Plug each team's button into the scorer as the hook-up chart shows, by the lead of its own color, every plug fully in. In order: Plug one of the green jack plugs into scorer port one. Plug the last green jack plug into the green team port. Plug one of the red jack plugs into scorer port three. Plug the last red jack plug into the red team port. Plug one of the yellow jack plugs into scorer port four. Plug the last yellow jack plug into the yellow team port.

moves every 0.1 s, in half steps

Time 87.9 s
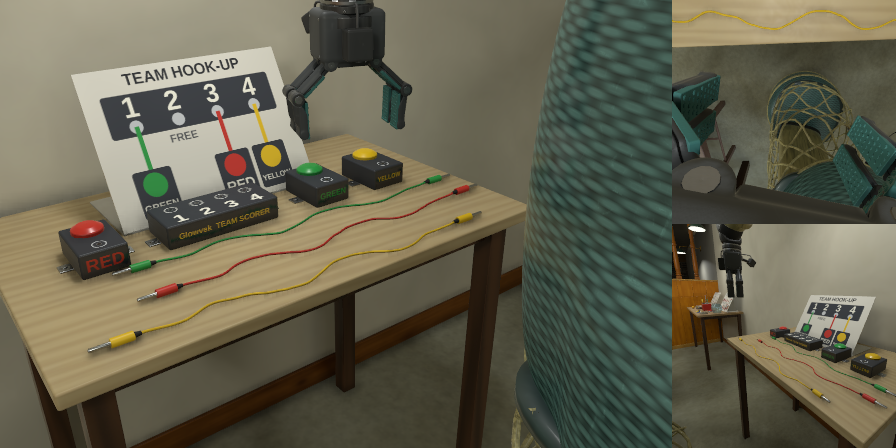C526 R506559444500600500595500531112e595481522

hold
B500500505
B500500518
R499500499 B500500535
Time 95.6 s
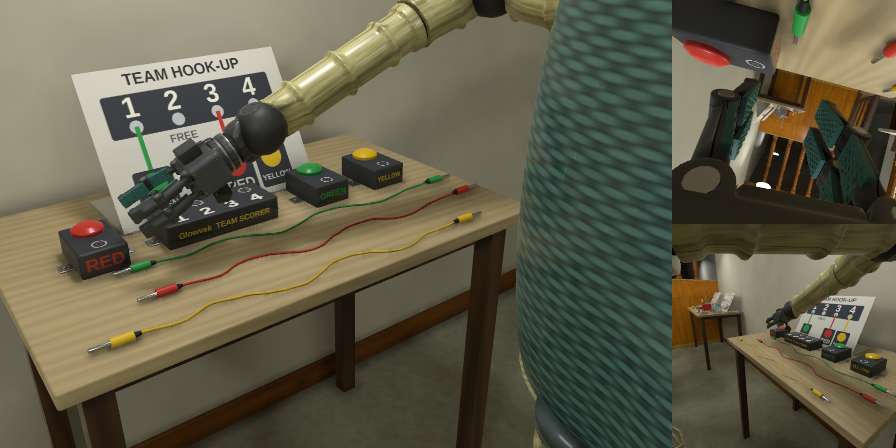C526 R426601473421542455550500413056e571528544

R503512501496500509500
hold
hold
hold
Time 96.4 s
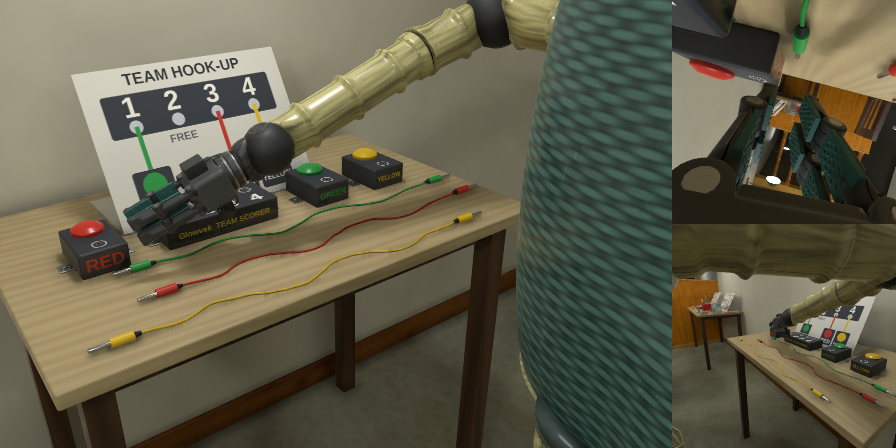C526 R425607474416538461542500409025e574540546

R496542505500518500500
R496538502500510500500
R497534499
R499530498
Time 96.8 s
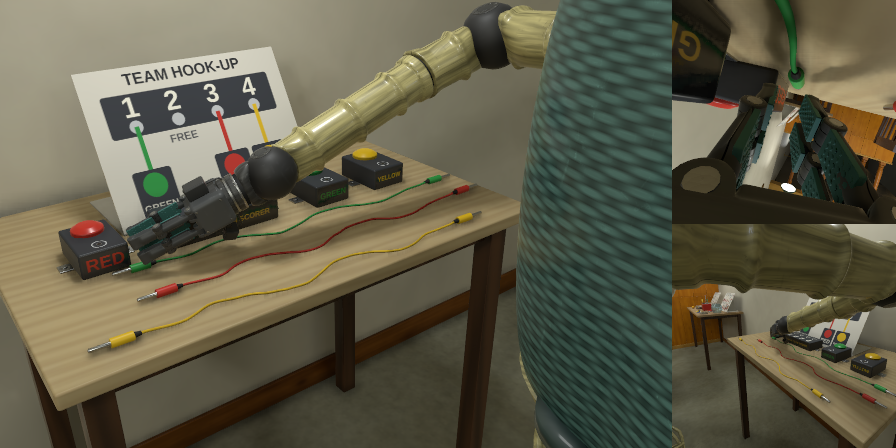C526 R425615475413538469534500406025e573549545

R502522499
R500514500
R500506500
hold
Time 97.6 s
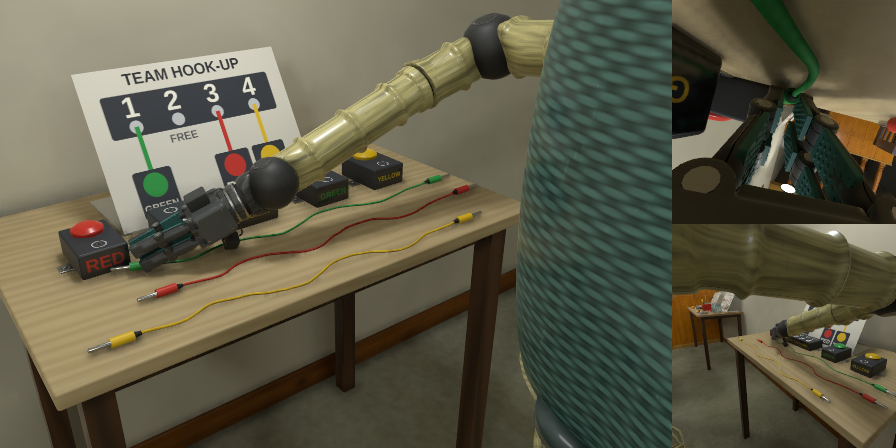C526 R425619475413538469534500406013e574553545

hold
hold
Re497494499
Re489482497
Re487476496
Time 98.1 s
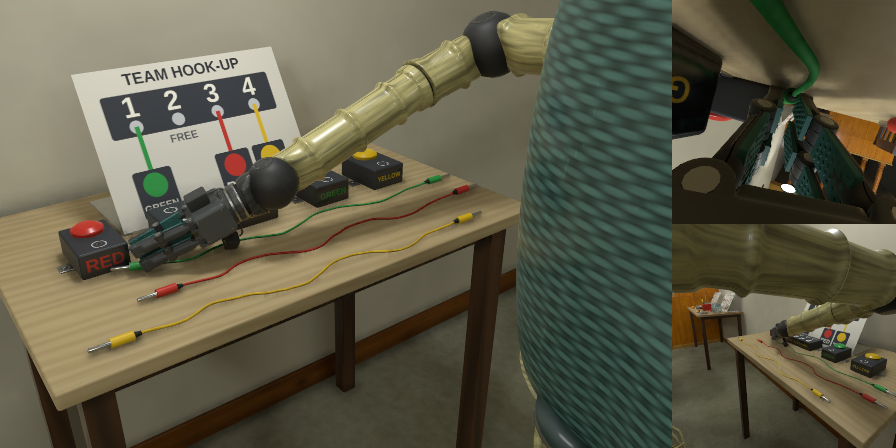C526 R425619475413537469534500406013e573551545

Re484470495
Re484468495
Re487466496
Re483466493
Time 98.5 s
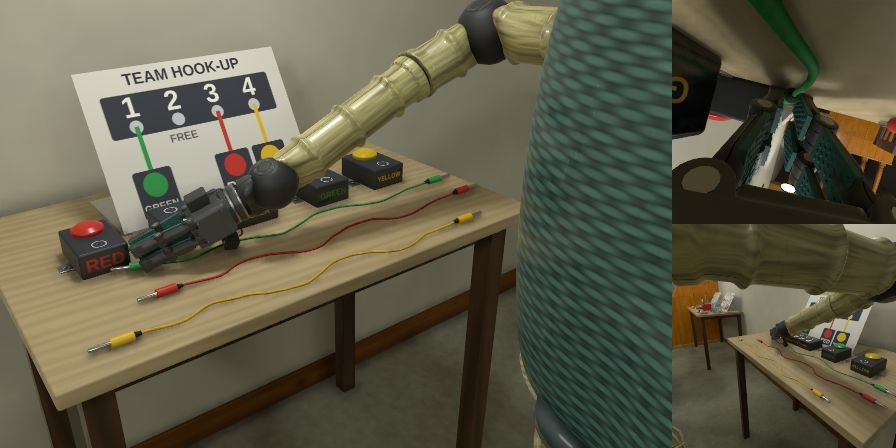C526 R425619475413537469534500406013e570545544

Re486464494
R500490500502498499500e486458494
R504478503505496497500
R507456510512490496500
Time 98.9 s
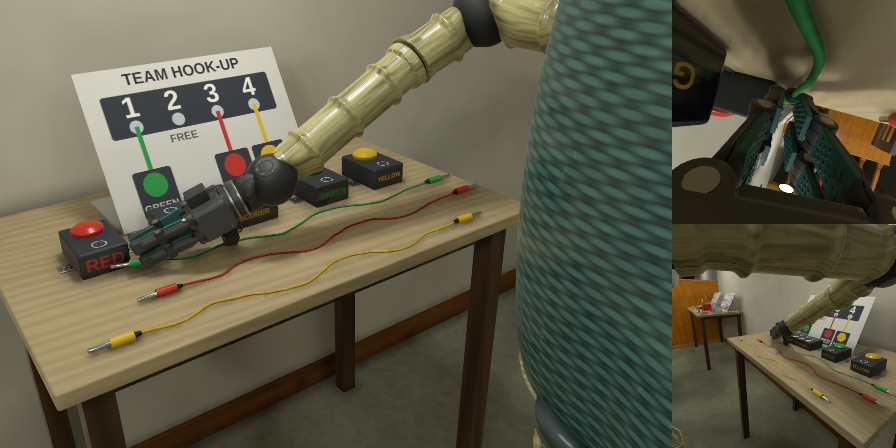C526 R425617475413538468535501406013e568536543

R509440513517484493500
R508434516522482491500
R508442516525478492500
R507454517527476491500
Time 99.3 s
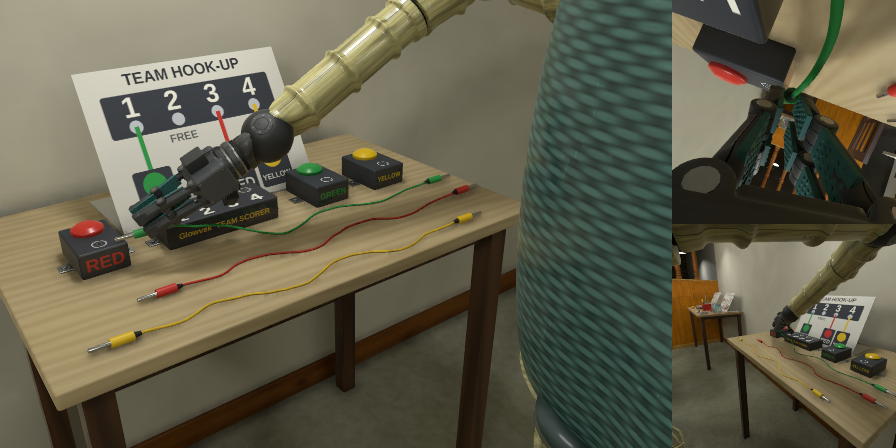C526 R427604478420548464547514413013e568516541

R506466520528476490500
R505472518528476490500
R504472516528476490500
R505472518528476490500
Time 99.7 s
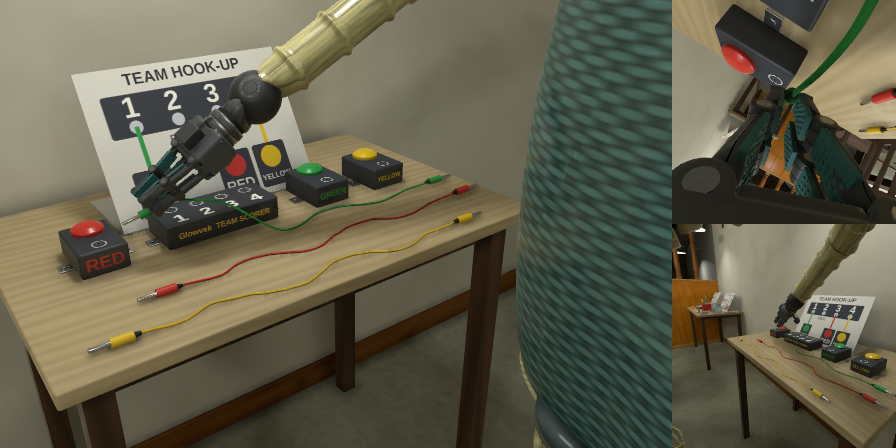C526 R428597482430561462563527427013e567501536

R504472516528476490500
R505474513528476490500e489454474
R505474513528476490500
R505474513528476490500
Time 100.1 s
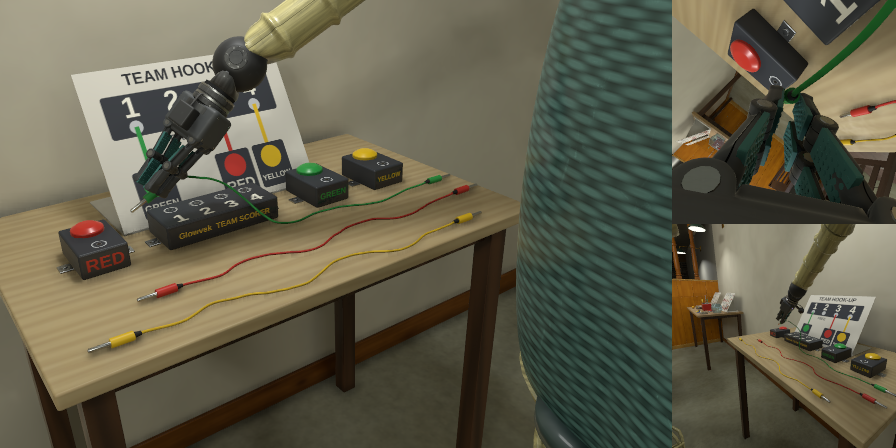C526 R429591486442573464577535447013e565490531

R504474512528476490500
R502476512528476490500
R503480514528476490500
R502486517528476490500
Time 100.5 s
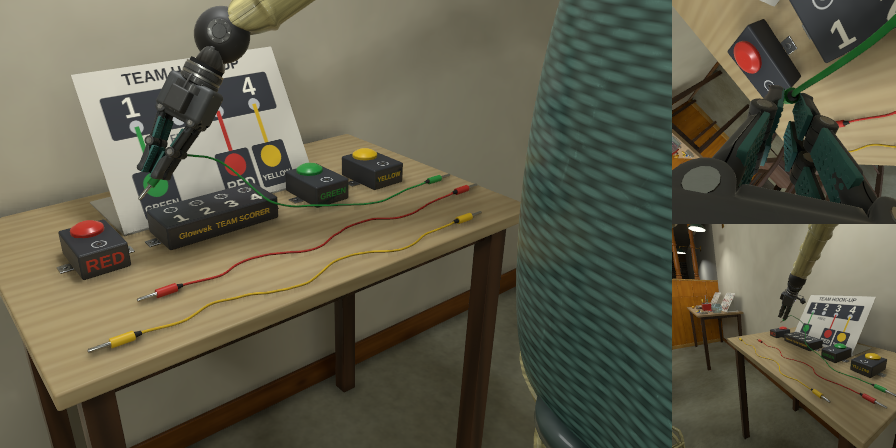C526 R430586489454584472587538469013e561482524

R502490517528476490500
R501492515529476491500
R502494517529476491500e480480470
R502496517528476490500
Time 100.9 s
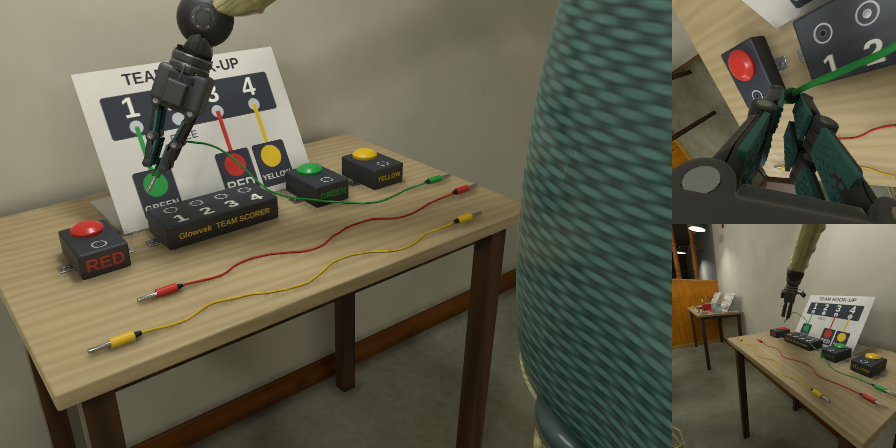C526 R430585492462591481593537491013e557477517

R500496518528476490500
R501496515528476490500
R502496512529476491500
R503496514529476491500
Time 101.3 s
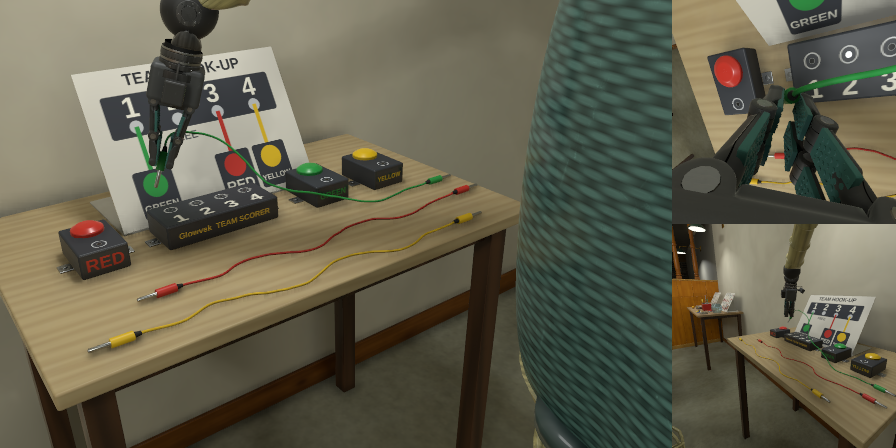C526 R431584496472596497594528518013e553472510

R504500516528476490500
R503500514528476490500
R505500513528476490500e484488474
R504504512529476491500e484496479
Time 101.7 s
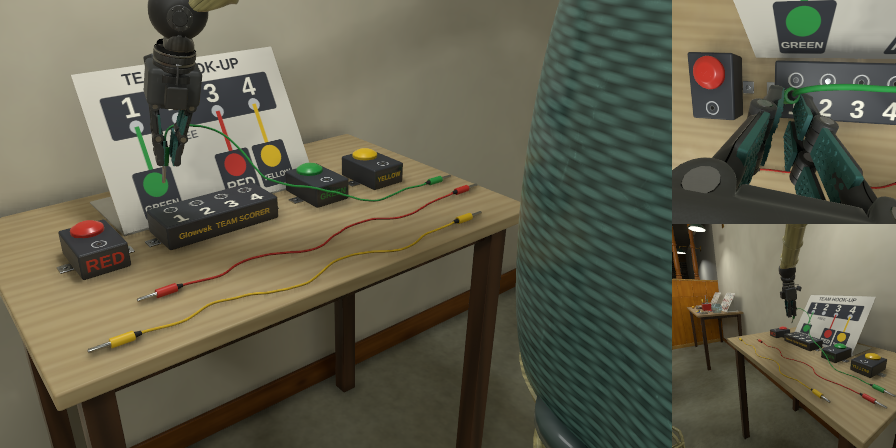C526 R432584499478597513591515540013e548469503

R501514511528478492500e477494469
R497526508525478492500
R493532504523480492500
R493532504520486494500
